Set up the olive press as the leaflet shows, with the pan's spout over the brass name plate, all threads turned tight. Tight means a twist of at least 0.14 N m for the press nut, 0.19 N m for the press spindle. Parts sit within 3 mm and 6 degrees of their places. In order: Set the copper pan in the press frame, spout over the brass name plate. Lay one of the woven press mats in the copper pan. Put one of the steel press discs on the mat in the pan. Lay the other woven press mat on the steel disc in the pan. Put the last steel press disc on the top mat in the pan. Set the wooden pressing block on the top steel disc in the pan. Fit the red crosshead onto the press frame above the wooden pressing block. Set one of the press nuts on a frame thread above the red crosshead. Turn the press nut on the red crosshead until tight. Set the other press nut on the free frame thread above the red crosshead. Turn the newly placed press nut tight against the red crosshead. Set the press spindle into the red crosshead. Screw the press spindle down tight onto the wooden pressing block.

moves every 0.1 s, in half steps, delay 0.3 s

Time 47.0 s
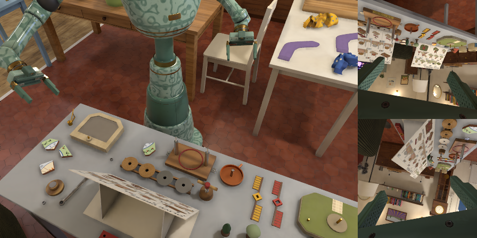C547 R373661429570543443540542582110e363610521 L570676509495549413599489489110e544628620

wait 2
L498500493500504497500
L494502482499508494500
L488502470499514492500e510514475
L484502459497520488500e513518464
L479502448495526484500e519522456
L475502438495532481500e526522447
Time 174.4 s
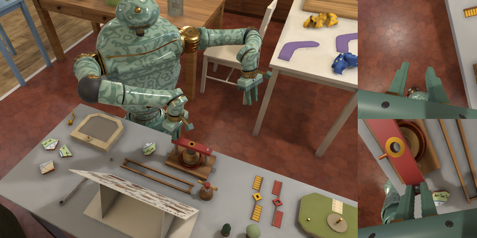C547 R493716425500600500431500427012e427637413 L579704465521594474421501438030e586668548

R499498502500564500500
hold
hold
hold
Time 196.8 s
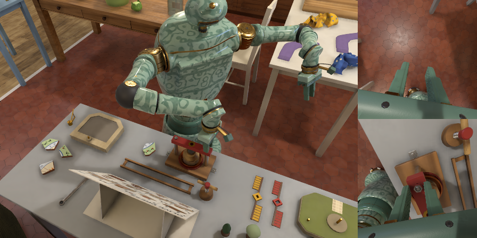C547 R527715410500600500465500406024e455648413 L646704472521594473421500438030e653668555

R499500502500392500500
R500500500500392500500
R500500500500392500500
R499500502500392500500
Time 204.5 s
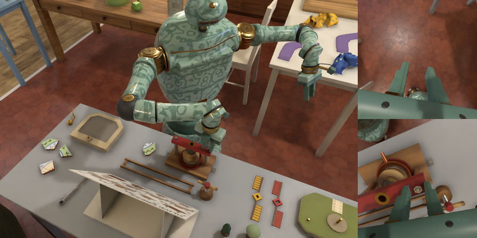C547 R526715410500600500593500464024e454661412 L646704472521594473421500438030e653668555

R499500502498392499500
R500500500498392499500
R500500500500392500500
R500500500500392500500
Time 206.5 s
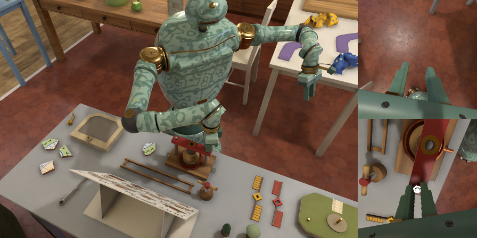C547 R526715409501600500500500600012e455675412 L646704472521594474421501438030e653668555

R499500502502610501500
R499500502502608501500
R499500502500608500500
R499500502500608500500
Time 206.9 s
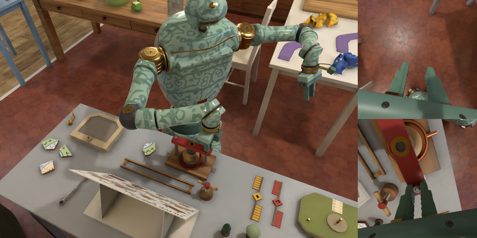C547 R526715409501600500562500579012e454670412 L646704472521594474421501438030e653668555

R499500502500608500500
R499500502500608500500
R500500500500608500500
R500500500500608500500
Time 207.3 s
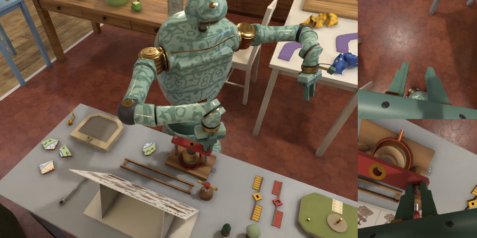C547 R526715409501600500600499500012e454661412 L646704472521594474421501438030e653668555

R500500500500608500500
R499500502500608500500
R499500502501608498500
R500502500501608498500
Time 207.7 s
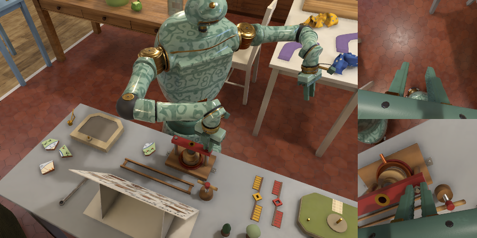C547 R526715409500600500576499435012e454657412 L646704472521594473421501438030e653668555

R500502500500608500500
R500502500500608500500
R500502500500610500500
R499502502500608500500
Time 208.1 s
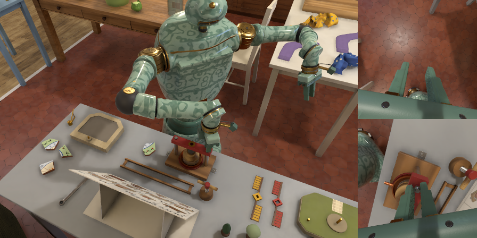C547 R526715409501600500496500400012e455649413 L646704472521594473421501438030e653668555

R500502500500608500500
R500502500500608500500
R500502500500608500500e514462511
R500502500498608499500
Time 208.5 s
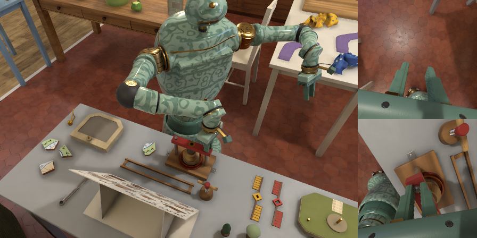C547 R527716410500600500432500426012e456644414 L646704472521594473421501438030e653668555

R500502500498608499500
R500500500500602500500
R500500500500564500500
R500500500500524500500
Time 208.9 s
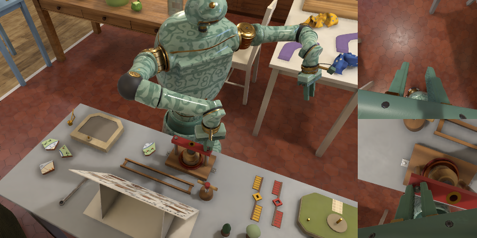C547 R527716410500600500400500508012e459635417 L646704472521594473421501438030e653668555

hold
hold
R500500500500498500512
hold
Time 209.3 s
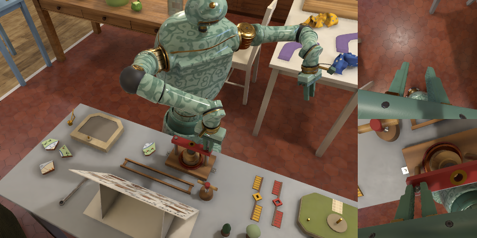C547 R527716410500600500411500545012e461632418 L646704472521594474421501438030e653668555

hold
hold
R499500502498494499500
R499500502500456500500
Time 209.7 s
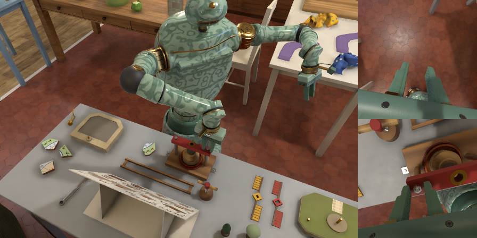C547 R527716410500600500411500545024e461632418 L646704472521594473421501438030e653668555

R499500502500414500500
R500500500500396500500
R500498500500392500500
R499498502500392500500
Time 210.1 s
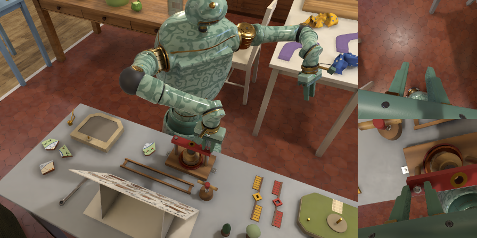C547 R527716410500600500403500524024e459635417 L646704472521594473421500438030e653668555

R499500502499392502500
R499500502499392502500
R500500500502392501500
R500500500502392501500
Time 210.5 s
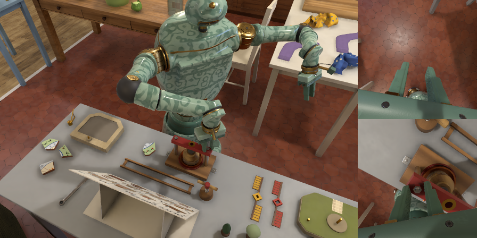C547 R527716410501600500410501456024e457641415 L646704472521594473421500438030e653668555

R499500502500392500500
R499498502500392500500
R499498502500390500500
R500500500500390500500
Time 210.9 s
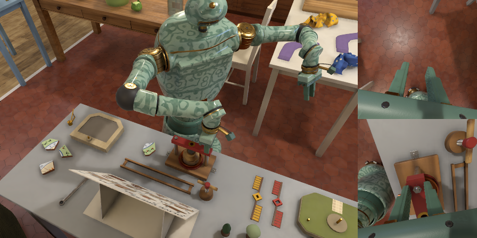C547 R526716409500600501470501405024e455648413 L646704472521594474421500438030e653668555

R500500500500392500500
R500500500500392500500
R499500502500392500500
R499500502498392499500
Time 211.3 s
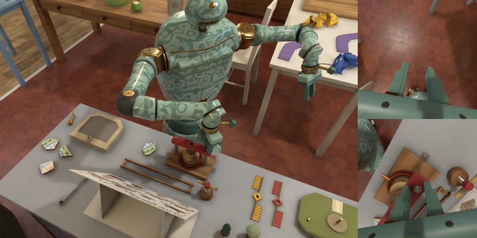C547 R526716409500600501557500418024e454656412 L646704472521594474421500438030e653668555

R499498502498392499500
R499498502499392502500
R500500500499392502500
R502500501500392500500
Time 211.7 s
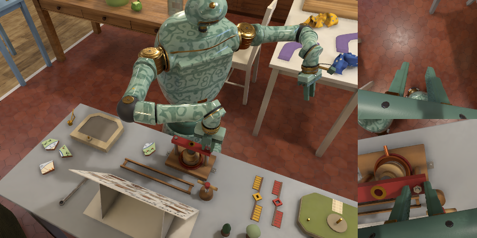C547 R526716409501600500599499484024e454663412 L646704472521594474421500438030e653668555

R500500500500392500500
R499500502500392500500
R499500502500392500500
R500498500500392500500
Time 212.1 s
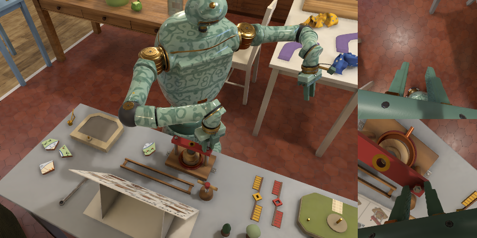C547 R526716409500600500586500551024e455667412 L646704472521594474421500438030e653668555

R500498500500398500500
R499500502500436500500
R499500502500476500500
hold
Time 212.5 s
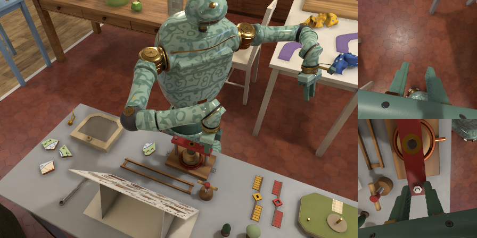C547 R526715409500600500513500599024e456675412 L646704472521594474421501438030e653668555

hold
R500500500500502500484
hold
hold
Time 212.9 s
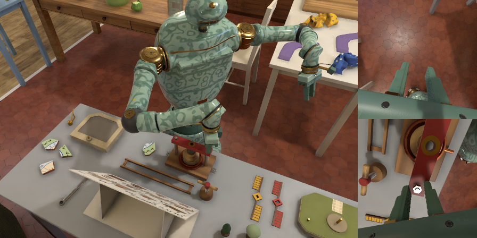C547 R526715409500600500493500600024e456676412 L646704472521594474421501438030e653668555

hold
R499500502500508500496
R499500502500544500500
R499500502500584500500
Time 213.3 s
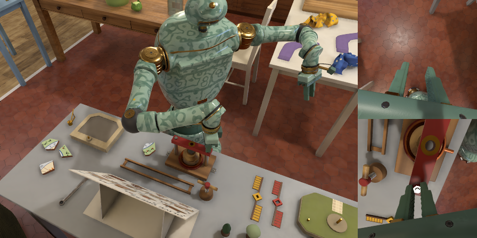C547 R526715409500600500494500600012e456676412 L646704472521594473421501438030e653668555

R499500502500604500500
R500500500500608500500
R500500500500610500500
R500500500500610500500
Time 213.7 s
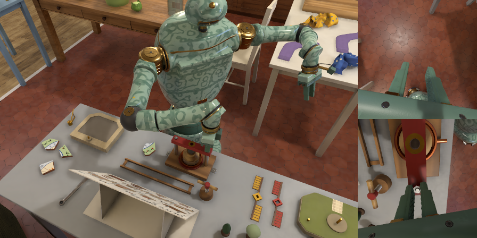C547 R526716409500600500535500594012e455673412 L646704472521594473421501438030e653668555

R499500502500608500500
R499500502500608500500
R499500502500608500500
R499500502500608500500
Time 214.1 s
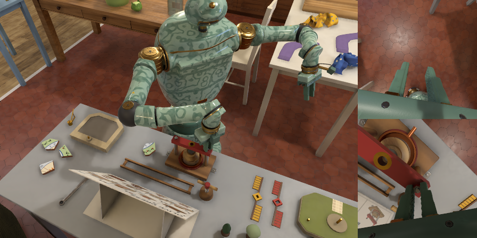C547 R526716409500600500595500530012e454665412 L646704472521594474421501438030e653668555

R499500502500608500500
R499500502500608500500
R499500502500608500500
R499500502500608500500
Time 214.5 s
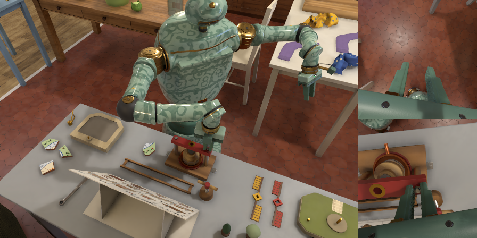C547 R526716409500600500588500452012e454658412 L646704472521594474421501438030e653668555

R499500502500608500500
R499500502500610500500
R499500502500608500500
R499500502500608500500
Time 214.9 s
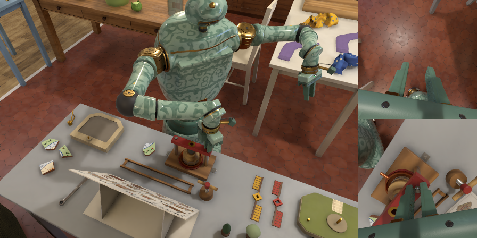C547 R527716409500600500526500403012e455652413 L646704472521594474421501438030e653668555

R499500502500608500500
R499500502501608498500
R499500502501608498500
R499500502500608500500
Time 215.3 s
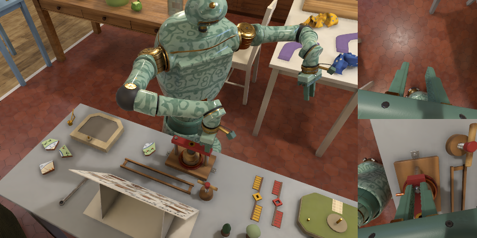C547 R527716409500600500457500410012e456647413 L646704472521594474421501438030e653668555

R499500502500608500500
R500498503500608500500e516460512
R500498503500610500500
R500498503500602500500
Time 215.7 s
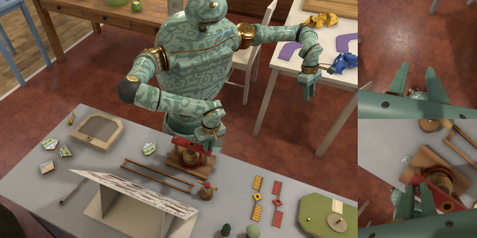C547 R527716410500600500403500478012e458639415 L646704472521594474421501438030e653668555

R500498503500564500500
hold
hold
hold
